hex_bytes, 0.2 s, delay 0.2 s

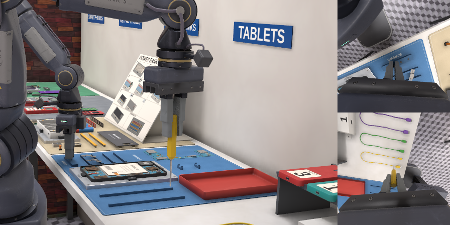R 16 226 1048, 0 100 0, -77 0 -63, 15. L -269 421 1568, 0 100 0, 11 0 99, 5. Base. Camera 1301, 1 18 98, 100 -4 0

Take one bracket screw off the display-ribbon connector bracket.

800800800800800800FFF800804809800800800F29800800800
